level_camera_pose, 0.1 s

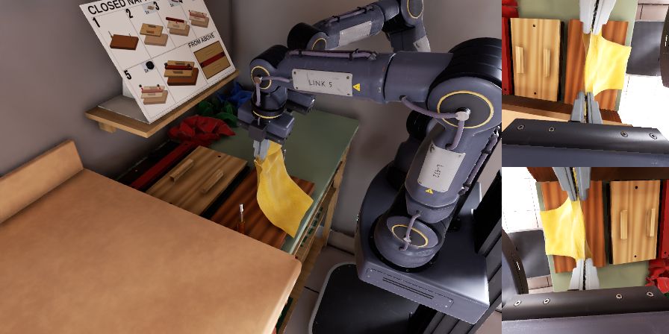R 80 446 732, -21 98 -6, -87 -16 46, 2. L 28 445 632, -7 98 21, 88 15 -46, 3. Base. Camera 680, 1 61 79, 100 -1 0
R520611433479598494413484546002 L507611408493598521588515454003 B500500500

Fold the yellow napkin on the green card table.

R514618436481598492412487546002 L501618411496598520588513454001
